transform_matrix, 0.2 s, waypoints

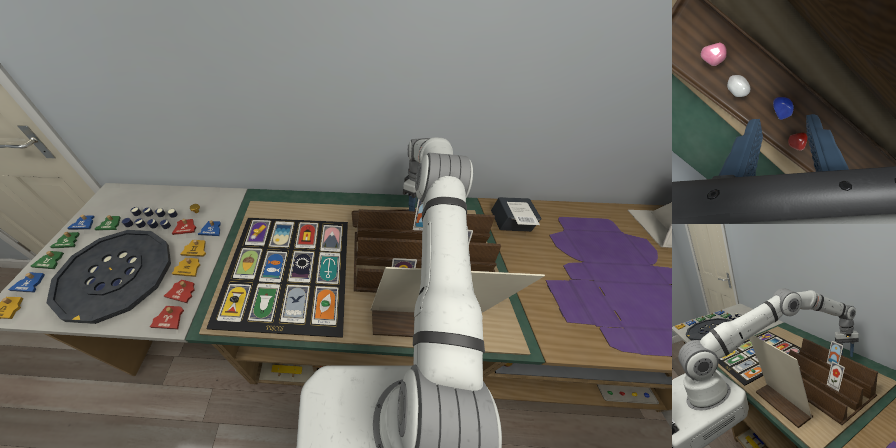R 748 -150 80, -14 -12 -98, -72 69 1, 40. Base. Head 0 48. Camera 3 150 803, 67 0 -74, 0 -100 0
matrix: -0.681 -0.719 -0.137 0.748 -0.709 0.695 -0.121 -0.150 0.182 0.014 -0.983 0.080; gripper: 0.040
base: 0.000 0.000 0.000
head: -0.001 0.838

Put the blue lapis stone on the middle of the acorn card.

matrix: -0.658 -0.743 -0.124 0.747 -0.732 0.669 -0.126 -0.150 0.176 0.008 -0.984 0.077
base: 0.001 0.000 0.000
head: 0.001 0.836
